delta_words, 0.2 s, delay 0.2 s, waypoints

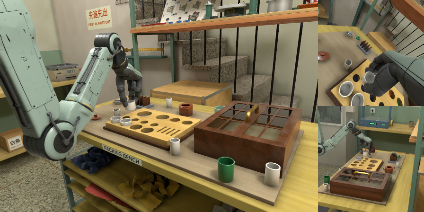R -134 231 858, 0 100 1, 41 -1 91, 39, tips 19 25 148, 31 83 150, 8 84 150, -13 52 67. Base. Camera 351, -2 29 96, 100 5 0

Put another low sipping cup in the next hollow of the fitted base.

R right 17 down 2 near 53 tipnear 1 cw 5 close 14t501510498i499494499m500495499r500500500 B500500500
